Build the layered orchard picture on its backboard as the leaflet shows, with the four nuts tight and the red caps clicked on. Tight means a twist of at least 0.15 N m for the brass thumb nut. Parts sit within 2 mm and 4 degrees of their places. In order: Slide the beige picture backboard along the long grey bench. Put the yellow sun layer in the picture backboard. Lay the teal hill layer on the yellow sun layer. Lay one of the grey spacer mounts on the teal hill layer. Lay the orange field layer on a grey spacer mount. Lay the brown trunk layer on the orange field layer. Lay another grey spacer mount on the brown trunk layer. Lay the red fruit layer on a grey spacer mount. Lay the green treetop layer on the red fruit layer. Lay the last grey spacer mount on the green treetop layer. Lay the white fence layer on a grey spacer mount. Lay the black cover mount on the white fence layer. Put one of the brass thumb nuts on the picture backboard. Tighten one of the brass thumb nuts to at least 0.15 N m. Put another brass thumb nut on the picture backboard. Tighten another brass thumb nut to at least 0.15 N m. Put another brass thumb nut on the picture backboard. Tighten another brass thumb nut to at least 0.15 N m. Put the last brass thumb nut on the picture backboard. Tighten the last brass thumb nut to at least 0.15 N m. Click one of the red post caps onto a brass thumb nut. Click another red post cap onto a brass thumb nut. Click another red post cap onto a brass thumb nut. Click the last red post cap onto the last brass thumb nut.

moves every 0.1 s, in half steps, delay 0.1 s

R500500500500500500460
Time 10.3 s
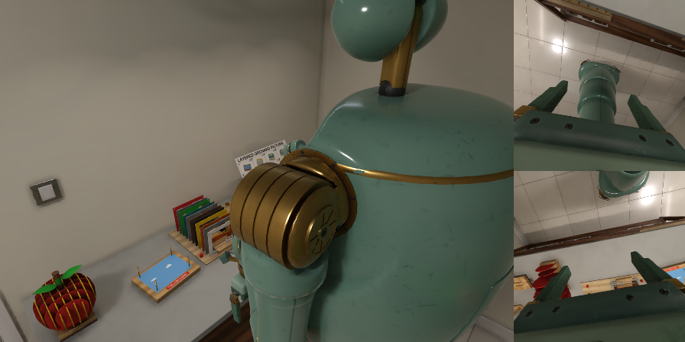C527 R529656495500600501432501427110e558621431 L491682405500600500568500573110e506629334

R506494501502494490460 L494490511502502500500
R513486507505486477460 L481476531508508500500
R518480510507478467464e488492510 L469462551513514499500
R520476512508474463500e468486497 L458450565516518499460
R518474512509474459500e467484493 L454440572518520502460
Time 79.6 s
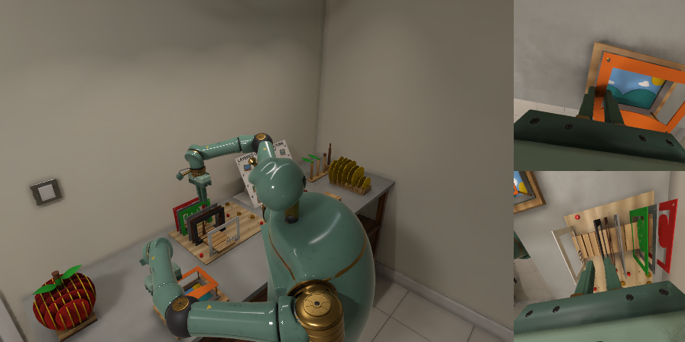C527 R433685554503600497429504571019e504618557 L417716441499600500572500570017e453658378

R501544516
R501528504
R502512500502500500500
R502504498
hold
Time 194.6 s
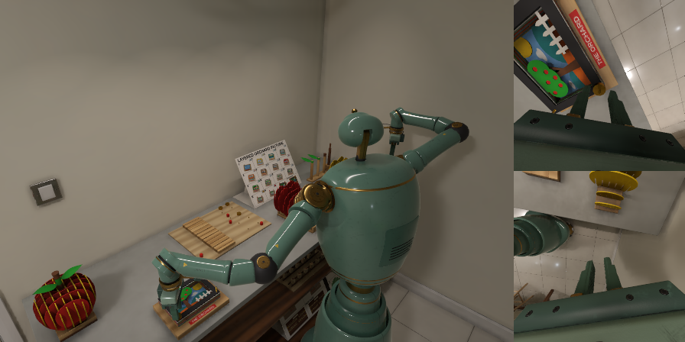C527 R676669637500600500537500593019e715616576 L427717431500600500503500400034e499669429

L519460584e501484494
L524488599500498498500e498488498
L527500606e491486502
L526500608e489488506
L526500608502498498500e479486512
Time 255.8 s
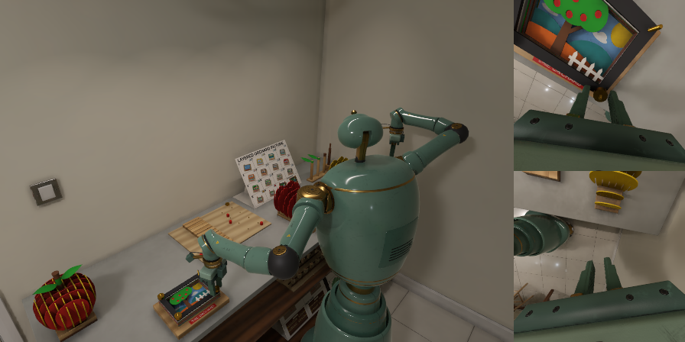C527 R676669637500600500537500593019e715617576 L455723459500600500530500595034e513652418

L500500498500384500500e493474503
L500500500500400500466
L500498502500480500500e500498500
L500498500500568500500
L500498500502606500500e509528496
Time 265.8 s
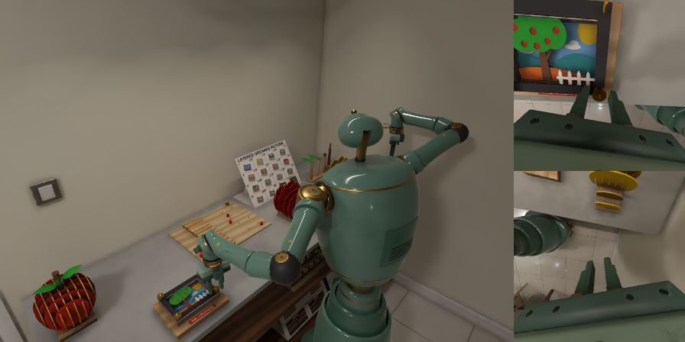C527 R676669637500600500537500593019e715616576 L455723459500600500576500565034e514658418

L500498500500384500500
L500498500500384500500e494472501
L500498500500384500500
L500500500500384500500e491470502
L500500500500384500500e493476503
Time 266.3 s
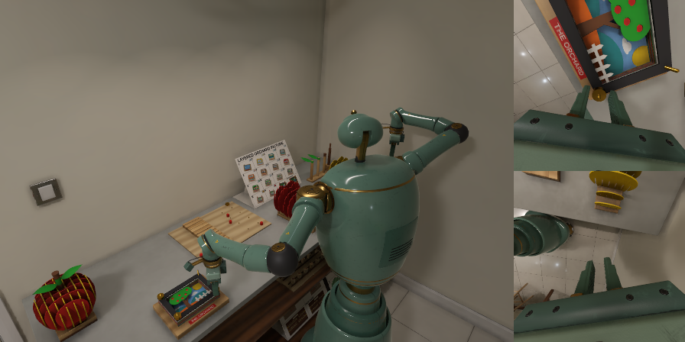C527 R676669637500600500537500593019e715617576 L455723459500600500474500597034e512650418

L500500498500400500466
L502500500500482500500e500498500
L500498500500570500500e507520495
L502498500502610500500e509528496
L502498500502618500500e511532496
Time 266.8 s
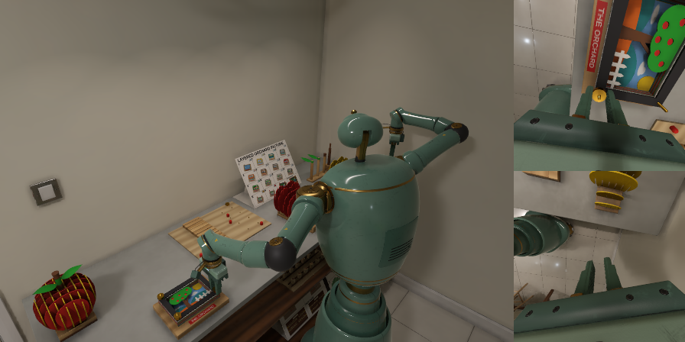C527 R676669637500600500537500593019e715616576 L455723459500600500440501580024e512648418

L502500500500618500500
L502500500500618500500e506528499
L502500500500616498500e506532499
L502500500500616498500e506534501
L500500500500616500500
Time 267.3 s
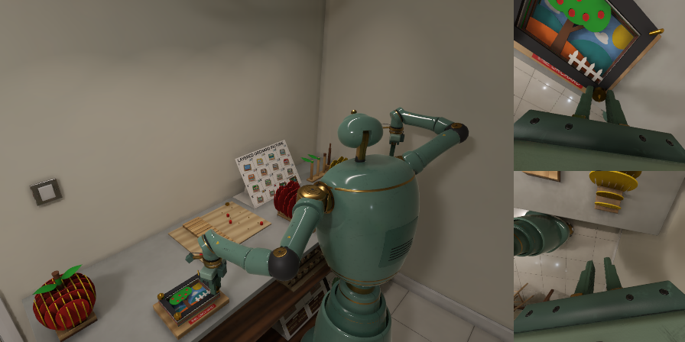C527 R676669637500600500537500593019e715616576 L455723459500600500546500589024e514656418

L500500500500616500500e508532502
L500500500500616500500
L500500500502616498500e505532503
L498500500502616498500e505534505
L498500500500618500500e505530505
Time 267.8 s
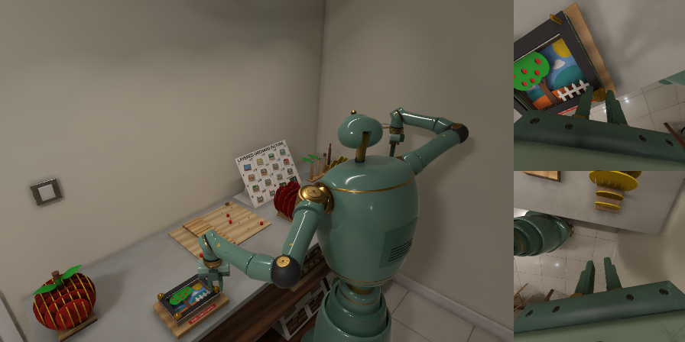C527 R676669637500600500537500593019e715617576 L456723459500600500599500486024e516666419

L498500500500618502500e505532507
L498500500502616500500e507534508
L498500500502616500500e506536509
L498500502502616500500e504536511
L496500501502616502500e503536513
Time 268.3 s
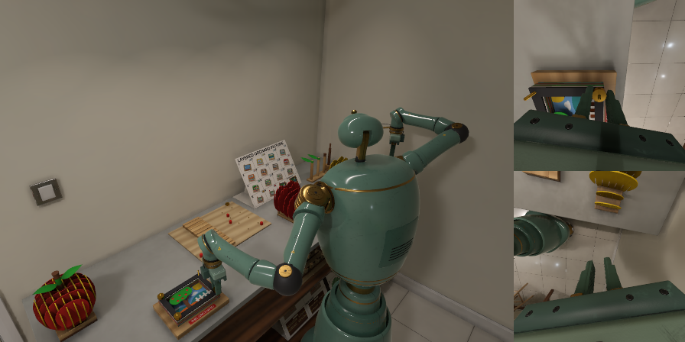C527 R676669637500600500537500593019e715616576 L456723459501600500541500409024e517673421

L496500501502616502500e503534513
L498500502502616500500e503536515
L498500502502616500500e503538517
L500500502502618500500e502538519
L500500502502610500500e502536519
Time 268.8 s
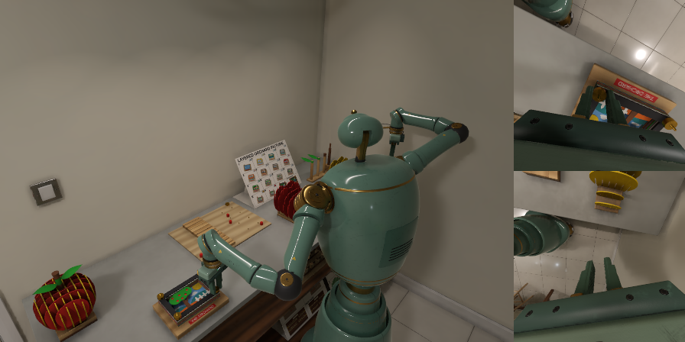C527 R676669637500600500537500593019e715617576 L455723459500600499436500423024e517682424

L500500502502566500500
L500500502502522500500
hold
hold
L500500502500450500510e497486493
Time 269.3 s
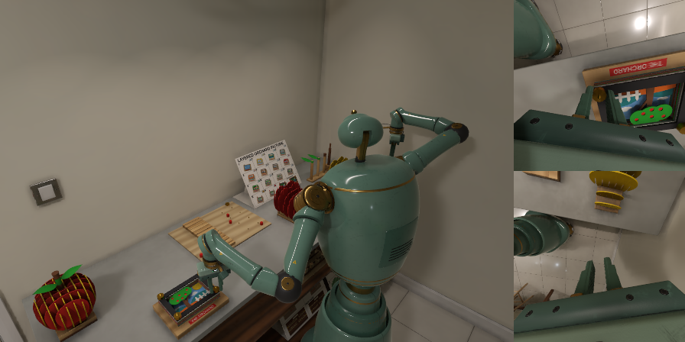C527 R676669637500600500537500593019e715617576 L455723459500600500406500466024e518687427

L500500502500400500500e499474485
L500500500500382500500
L500498500500382500500e500464482
L500498500500384500500e499472487
L500498500500384500500
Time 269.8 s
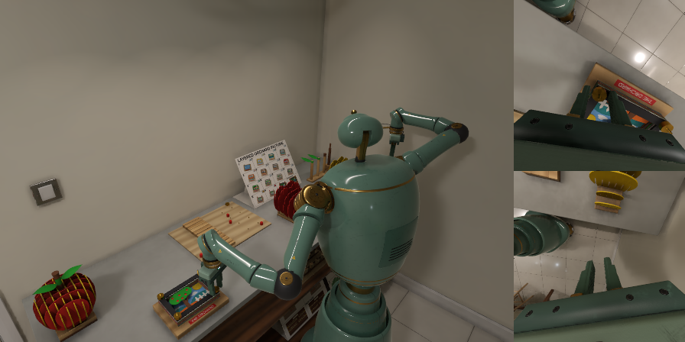C527 R676669637500600500537500593019e715617576 L455723459500600500462500408034e517680423

L500500498500384500500e497464487
L500500498500384502500e498472491
L500498500498384502500e498472491
L500498500500384500500
L500500500500382500500e495470493
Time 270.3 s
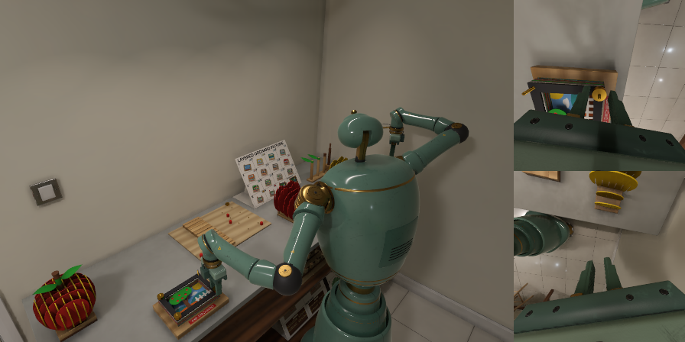C527 R676669637500600500537500593019e715617576 L455723459500600500566500425034e516671420

L500500500500382500500
L500498500500384500500e495470495
L500498498500384500500e495472497
L500500498500384500500e495470497
L500500500500384500500e495468497
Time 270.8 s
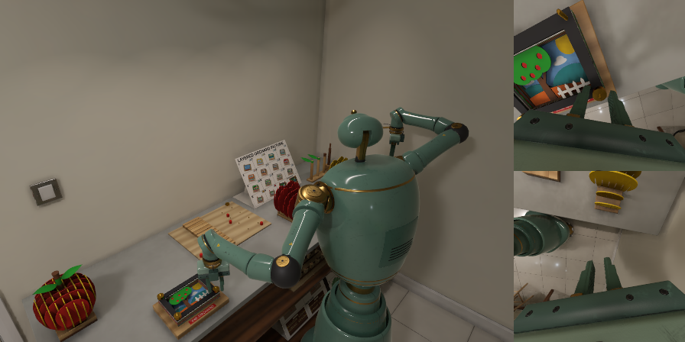C527 R676669637500600500537500593019e715617576 L455723459500600500596500527034e515662418

L500500500500384500500e494472499
L500500500500384500500e496476499
L500498500500384500500
L500498500500384500500e494472501
L500498500500384500500e494476501
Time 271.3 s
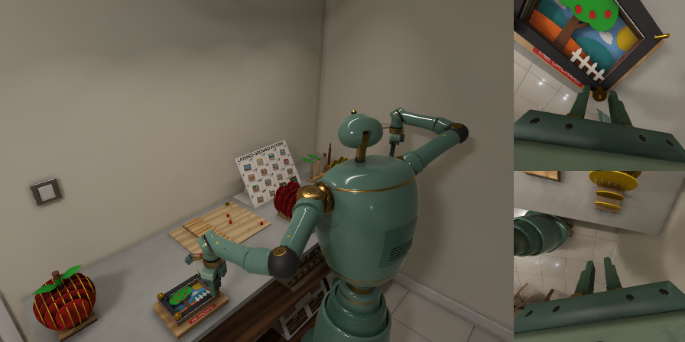C527 R676669637500600500537500593019e715617576 L455723459500600500518500598034e513653418

L500500498500384500500e496474501
L500500498500382500500e493472503
L500500500500398500466
L500498500500482500500e500496500
L502500500500572500500
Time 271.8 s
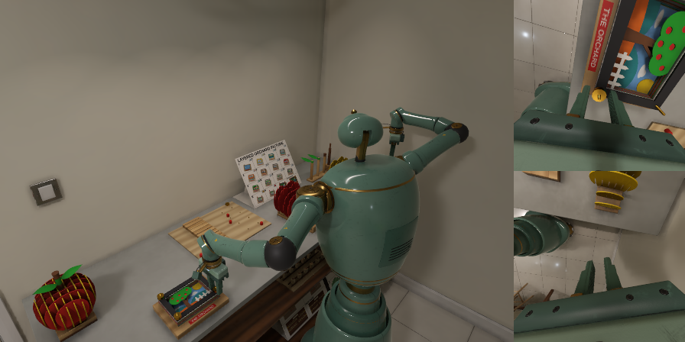C527 R676669637500600500537500593019e715617576 L455723459500600500422500562023e511646419

L502500500500612500500e509530496
L502500500502618500500
L502500500502618500500e509532498
L502500498500618500500e509532498
L502500498500618500500e508534500
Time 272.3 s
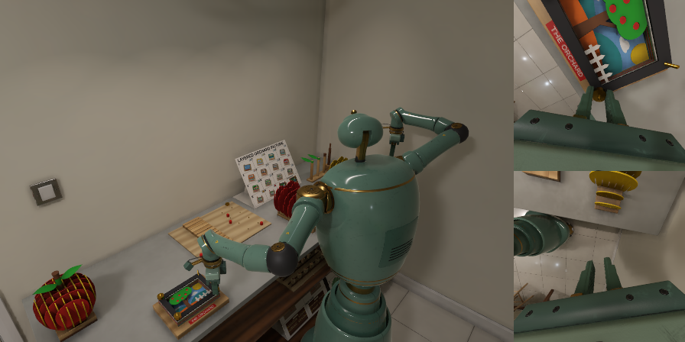C527 R676669637500600500537500593019e715617576 L455723459500600500514500599022e514654418

L502500498500616500500
L502500498500616498500e504530503
L500500498500616498500
L500500500500616500500e504528503
L500500500500616500500e505534503
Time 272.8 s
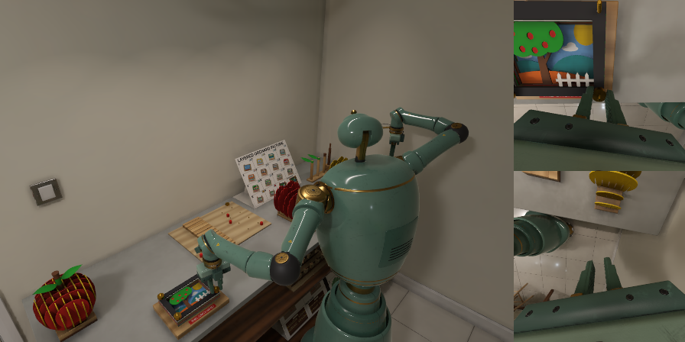C527 R676669637500600500537500593019e715616576 L455723459500600500595500531022e515662418

L500500500500616500500e505532505
L498500500500616500500e505536507
L498500500502616500500
L498500500502618500500e502530509
L498500500502618500500e504532509
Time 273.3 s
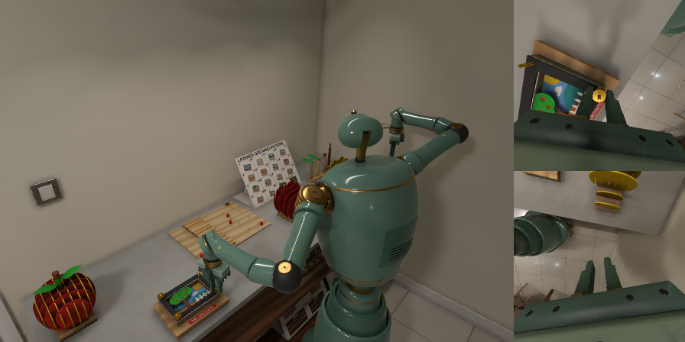C527 R676669637500600500537500593019e715617576 L456723459500600500570500428022e517671420

L498500502502616500500e501536513
L498500502502616500500e501534513
L498500502502616500500e503538515
L498500502502616500500
L498500502502616500500e500538518
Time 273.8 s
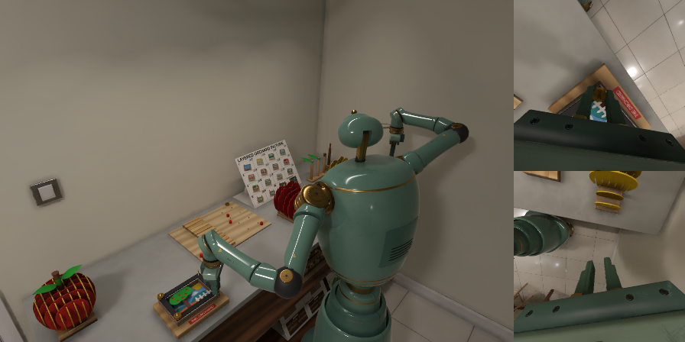C527 R676669637500600500537500593019e715616576 L456723459500600499466500406022e517680423

L497500504502616500500
L497500504502610500500e500534518
L500500502502568500500
L500500502
L500500502502504500500
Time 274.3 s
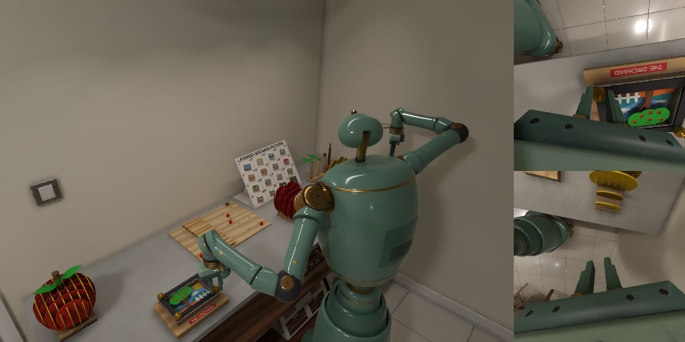C527 R676669637500600500537500593019e715617576 L455723459500600499407500464022e518686426

L500500500500500500500
hold
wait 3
L500500500500450500512e500486492
L500500500500402500500e499470484
L500498500500388502500e499468484
